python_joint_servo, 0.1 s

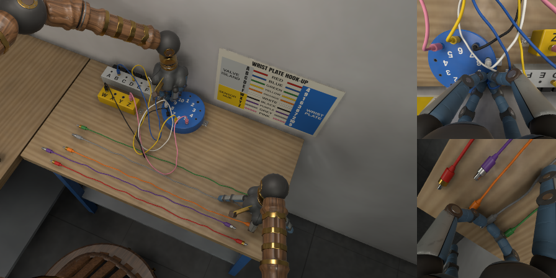R joints 68 51 -98 94 51 -86 19, 617 -363 5, -1 1 -100, 98 21 -1, 7, tips 0 -12 160, 135 0 167, 0 15 163, -126 0 172. L joints 21 87 -125 66 103 -57 10, 793 152 78, -2 -1 -100, -85 53 1, 7, tips 0 16 178, 11 0 182, 0 -10 178, -16 0 179. Torso joints 512. Base. Camera 214 -379 1243, 39 23 -89, 59 -81 5
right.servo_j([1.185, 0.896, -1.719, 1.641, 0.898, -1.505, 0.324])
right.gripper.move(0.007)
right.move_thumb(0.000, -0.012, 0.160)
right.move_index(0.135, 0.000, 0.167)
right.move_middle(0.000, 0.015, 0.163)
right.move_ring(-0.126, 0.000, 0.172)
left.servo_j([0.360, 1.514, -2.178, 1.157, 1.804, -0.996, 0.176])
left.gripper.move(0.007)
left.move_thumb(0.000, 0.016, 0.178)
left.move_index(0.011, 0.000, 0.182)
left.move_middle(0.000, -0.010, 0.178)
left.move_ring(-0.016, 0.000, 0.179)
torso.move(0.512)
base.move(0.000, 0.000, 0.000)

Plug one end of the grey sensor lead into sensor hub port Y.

right.servo_j([1.199, 0.899, -1.722, 1.671, 0.885, -1.510, 0.337])
right.gripper.move(0.000)
right.move_thumb(0.000, -0.006, 0.156)
right.move_index(0.129, 0.000, 0.171)
right.move_middle(0.000, 0.000, 0.152)
right.move_ring(-0.120, 0.000, 0.176)
left.servo_j([0.364, 1.518, -2.178, 1.167, 1.801, -0.996, 0.181])
left.gripper.move(0.000)
left.move_thumb(0.000, 0.015, 0.176)
left.move_index(0.009, 0.000, 0.176)
left.move_middle(0.000, -0.011, 0.175)
left.move_ring(-0.012, 0.000, 0.175)
